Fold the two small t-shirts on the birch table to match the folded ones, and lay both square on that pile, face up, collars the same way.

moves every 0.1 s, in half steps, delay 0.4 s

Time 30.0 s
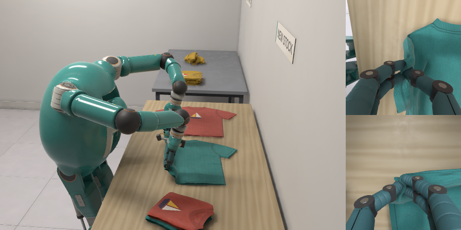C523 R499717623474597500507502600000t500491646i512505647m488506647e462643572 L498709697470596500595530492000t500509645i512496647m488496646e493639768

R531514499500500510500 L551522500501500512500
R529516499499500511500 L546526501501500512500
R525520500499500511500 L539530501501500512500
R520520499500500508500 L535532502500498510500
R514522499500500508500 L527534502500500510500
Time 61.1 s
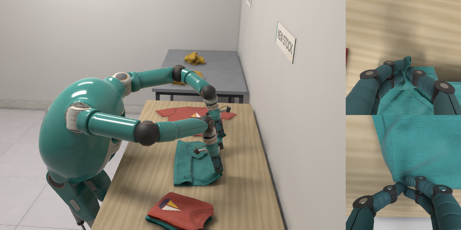C523 R552721618533595499501501600000t500494642i512508645m488507644e476655570 L560710687534594500500500400000t500512646i512495647m488496646e509651757

R477506499500500484500 L447514501500500484500
R480510501500500484500 L451520502500500484500
R480514501500500484500t500515492m500488494 L455524501500500484500
R482516500498500484500 L461528499501502485500
R485516499498500484500 L467532500501502485500
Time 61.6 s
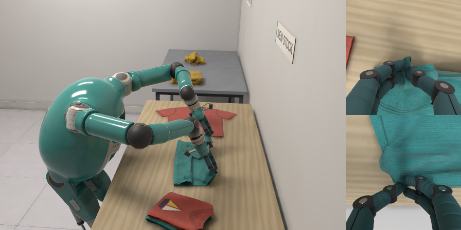C523 R545720618548588499501501600000t500494642i512507645m488507645e470655561 L544709687550587499499499400000t500512646i512495647m488496646e507651762

R490516500501500485500e490530486 L473534500501500485500e509524487
R492518500501500487500e490536486 L479532499501500485500e509524485
R494518500499500488500e491532490 L484530500499500488500e505528488
R496512501499500488500e492526494 L487528499500500490500e503528489
R494516501500500490500e490532494 L492530502500500492500e503528489
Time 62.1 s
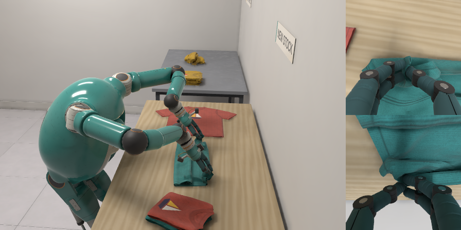C523 R541723618560580498501502600000t500494642i512507645m488507645e467658558 L534715687561579499499499400000t500512646i512495647m488496646e507656762

R496514501500500492500e490536494 L496528501500500492500e504524491
R498512500500500494500e490532494 L496522501500500492500
R500508500500500494500e493524496 L498516500500500494500
R500504500e496512499
L500504500
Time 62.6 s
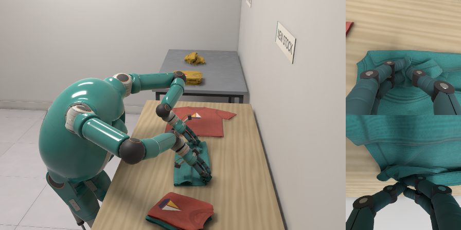C523 R540727618569573498501501600000t500494642i512507645m488507645e465667555 L530723687570572499499499400000t500511646i512495647m488496646e509663759

hold
hold
L500500500
hold
R498500500t500511494i500490495m500491496 L498500500t500480489i500516491m500513493
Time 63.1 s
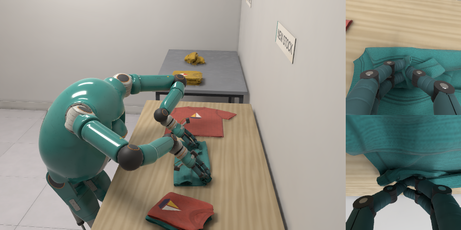C523 R539728618572570498501501600000t500494642i512507645m488507645e463672555 L530727687573568499499499400000t500511646i512495647m488496646e509666757

R496500499t500496500i500504499m500505500e495510497 L496498499t500494496i500500497m500498498
R494500500t500478503i500520502m500521502e493516496 L492498500t500511499i500484499m500483500
R492500500t500475503i500525502m500525502e493516496 L492498500t500518500i500482499m500478500
R494496500t500477502i500521501m500521501e493514498 L492498500t500520501i500478500m500478501
R494498500i500511500m500511500e493514498 L492498500t500510501i500487501m500488501
R494498501t500495500e493514498 L492500500
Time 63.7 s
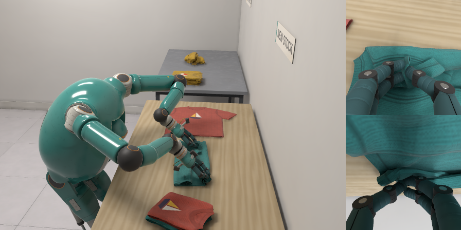C523 R539729618572570498501501600000t500492642i512509645m488509645e463673555 L529727687573569499499500400000t500511645i512494646m488494646e509666757

R494498501e493516498 L492500500
R494492500499500504500e498508499 L492492500499500504500
R492486500501500512500e502498500 L492482500500500510500
R494478500500500516500e505492503 L492474502500500516500
R496474499501500520500e510486506 L494470501501500520500
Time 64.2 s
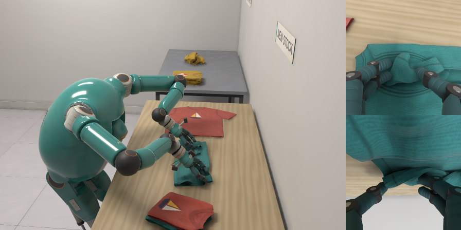C523 R537728618572570498501501600050t500466645i512532646m488533646e460678554 L526726687573569499499499400040t500530646i512472647m488472647e510667756

R496476501501500522500 L496472501502500524500
R498478500500500525500 L498476500500500527500
R500478502500500525500 L502480500500500525500
R502484501500502527500 L506488499500500527500
R504488501500502527500 L510492500501500529500
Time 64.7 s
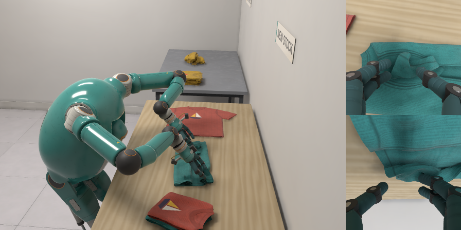C523 R535723618560580499501501600050t500466645i512533646m488533646e462675554 L524720688561579499499500400040t500530646i512472647m488472647e509659759

R509490502501500529500 L516494500501500529500
R513492503501500529500 L525494500500500527500
R518494508500500527500 L531494501500500527500
R523496509500500525500 L537496501500500527500
R525496510500502525500 L543496498498502527500
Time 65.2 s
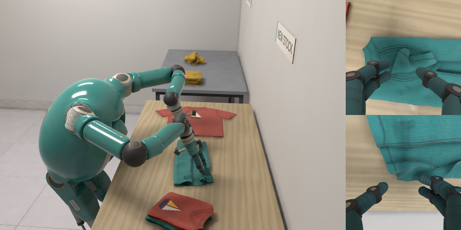C523 R535719618538592499502501600050t500466645i512533646m488533646e468669560 L526717688539592500499500400040t500530646i512472647m488472647e507654763

R527498510502502524500e533482551 L545498497500502525500
R527498510501500522500e531478552 L547498499499500523500
R529498509501500520500 L545498499501500520500
R528500512500500518500 L546500501501500520500
R520498507499500515500 L535500500499500515500
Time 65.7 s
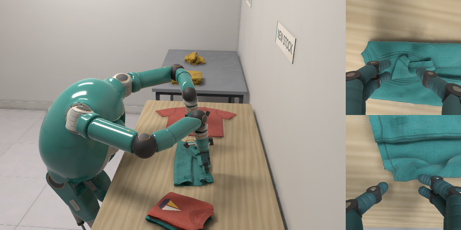C523 R541718621514599499502500600050t500466645i512533646m488533646e477666572 L536716687515599499498500400040t500530646i512472647m488472647e508653761

R509500502
hold
hold
L500500502
L503502495t500497499i500502499m500502499
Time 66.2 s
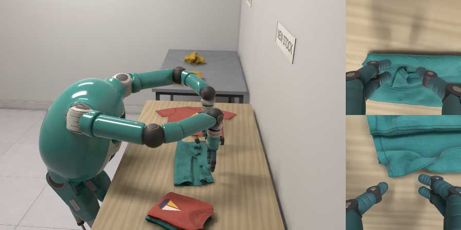C523 R546717623499600500502500600050t500466645i512533646m488533646e483664584 L545716687500600499498499400040t500530646i512472647m488472647e510655755

L502506485502500500500t500493499i500505499m500505499
L502510477t500498500i500502500m500502500
L502514473t500495499i500505499m500504499
L500520475t500501500i500499500m500500501
L500524482i500499500
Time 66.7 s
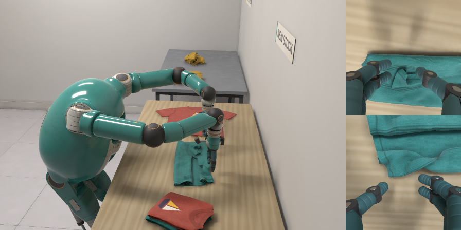C523 R546717623500600500502500600050t500466645i512533646m488533646e483664584 L545716686500600500498500400036t500527645i512474646m488474646e511655753

L500528490
L499530496502500500500m500499500e501506496
L498528499
L496522499500500500500
L490518502
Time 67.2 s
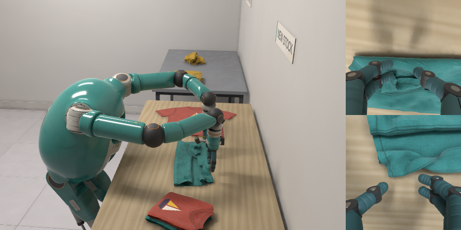C523 R546717623500600500502500600050t500466645i512533646m488533646e483664584 L545721680500600500498500400033t500525645i512475646m488475647e513658749

L484508502
L480502501
L477500499
L475500500
L473500500
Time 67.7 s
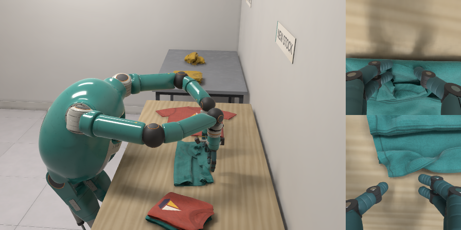C523 R546717623500600500502500600050t500466645i512533646m488533646e483664584 L543727680500600501498501400034t500526645i512475646m488474647e513660748

L471500501
L469500501
L469502501
L469502501
L467500500
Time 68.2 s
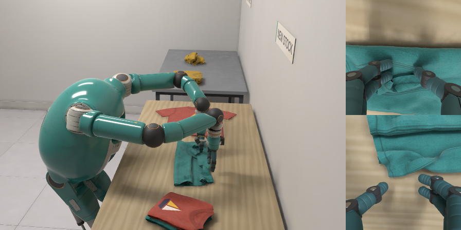C523 R546717623500600500502500600050t500466645i512533646m488533646e483664584 L537727680501600501498501400034t500526645i512475646m488474647e512660751

L467500500
L467500500
L467500500
L475500500
hold
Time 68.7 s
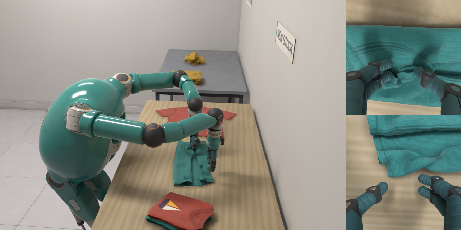C523 R546717623500600500502500600050t500466645i512533646m488533646e483664584 L527727681501600501498501400034t500526645i512475646m488474647e511660753

L498500500
hold
hold
Rt500495500i500505500m500505500 L490500500
L480502501498500500500
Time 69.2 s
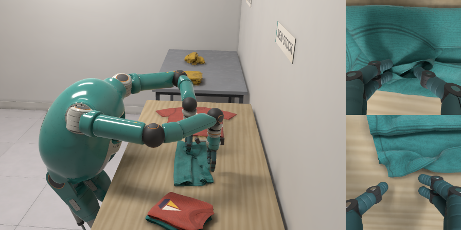C523 R546717623500600500502500600050t500466645i512533646m488533646e483664584 L522727681500600501498501400034t500526645i512475646m488474647e511660754

L476502502
L473500500
L473500500
Ri500501500 L473500500
L473500500
L473500500
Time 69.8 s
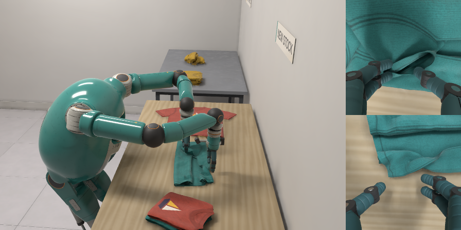C523 R546717623500600500502500600059t500461645i512537646m488537646e483664584 L518728681500600500498500400034t500526645i512475646m488474647e510660755

L475500500e500494500
R500500502 L477498499e500492500
R498498509496500501500 L477484499
R496498516492500500500 L479470499
R495496522487500499500 L485462499
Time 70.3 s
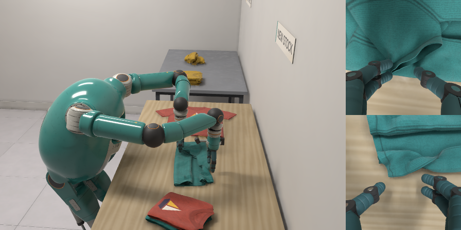C523 R546717623500600500502500600059t500461645i512538646m488538646e483664584 L510728681500600500498500400034t500526645i512475646m488474647e510660756

R494496526484500500500 L492460502
R493494529482500500500 L498460509
R491496531480500501500 L501462514
R494496532477500499500 L508464523
R494498532475500500500 L512464530
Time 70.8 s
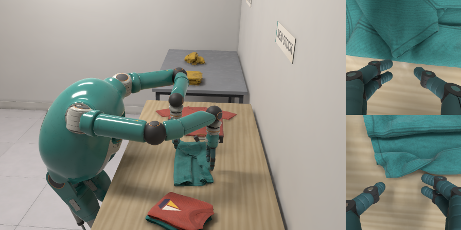C523 R545717627500600491502509600059t500461645i512538646m488538646e484662589 L505720681500600500498500400034t500526645i512475646m488474647e510655756

R495498530475500500500 L516466539
R495498530478500501500 L520470547
R497500528480500501500 L523474552
R498504523482500500500 L526478553
R499518519488500501500 L528484553500500502500
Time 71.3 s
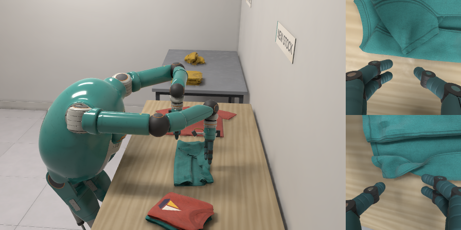C523 R543716635500595470502530595059t500461645i512538646m488538646e487660603 L508710688500600500498500400034t500526645i512475646m488474647e506650764

R499534515 L526488547
R500542510 L515494529
R501536506
R499522494 L500500500
R496508483
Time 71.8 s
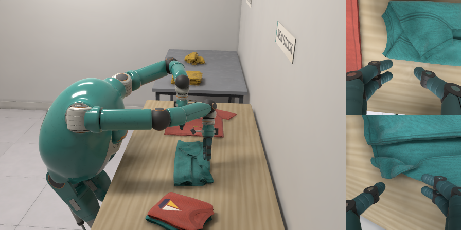C523 R543718640499591458502542591059t500461645i512538646m488538646e488660615 L514705701500600500498500400034t500526645i512475646m488474647e499647774

R496500476
R496500474
R495500472
R495500470
R494500468
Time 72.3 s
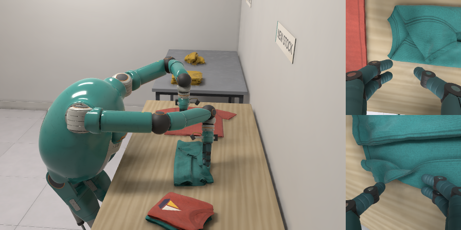C523 R542725639499591458502542591059t500461645i512538646m488538646e487664615 L515704703499600500498500400034t500526645i512475646m488474647e497646776

R494500468
R494500468
R494500467
R493500465
R493500465
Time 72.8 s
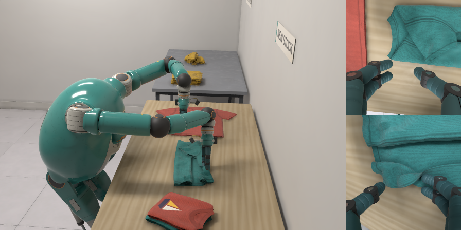C523 R541725630499591458502542591060t500461645i512538646m488538646e487664604 L515704703500600500498500400034t500526645i512475646m488474647e497646776

R493500465
R493500465
R493500465
R494500467
R497500480
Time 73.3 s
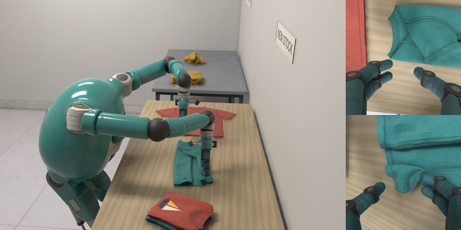C523 R539724622499591458502542591060t500461645i512538646m488538646e486663596 L515704703500600500498500400034t500526645i512475646m488474647e497646776

hold
R500500500
hold
R501500498
R506500490
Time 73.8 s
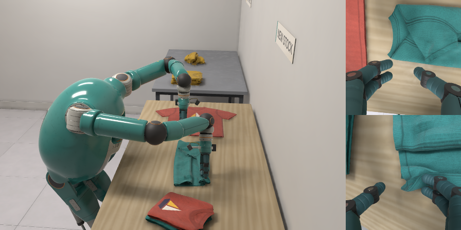C523 R538725614499591458502542591060t500461645i512538646m488538646e484663588 L515704703500600500498500400034t500526645i512475646m488474647e497646776

R510500481500500498500
R508500475
R506500476
R503500479
R497500478
R488500478
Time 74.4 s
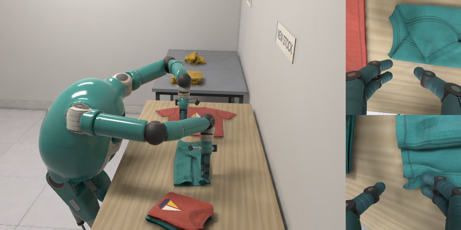C523 R539724612499591458502542591060t500461645i512538646m488538646e484663587 L515704703500600500498500400034t500526645i512475646m488474647e497646776

R483498482
R478498485
R475498490
R475500492
R476500494
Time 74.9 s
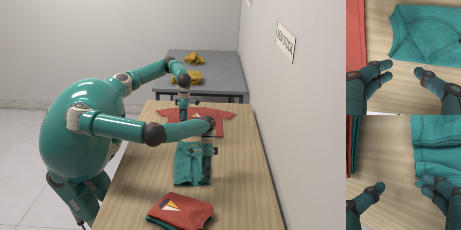C523 R539724606500591458502542591060t500461645i512538646m488538646e482662583 L515704703499600500498500400034t500526645i512475646m488474647e497646776

R474500496
R473500498
R473500498
R473500500
R475498500
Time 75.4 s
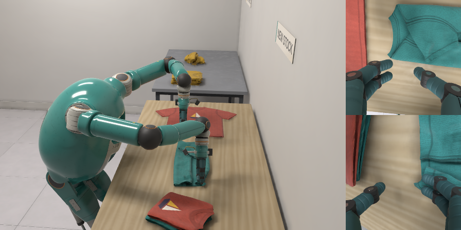C523 R532724603500591458502542591060t500461645i512538646m488538646e479662576 L515704703499600500498500400034t500526645i512475646m488474647e497646776

R474498502e496486491
R474500502e496480491 Le498492500
R474500504e496482493
R474500504
R476498504
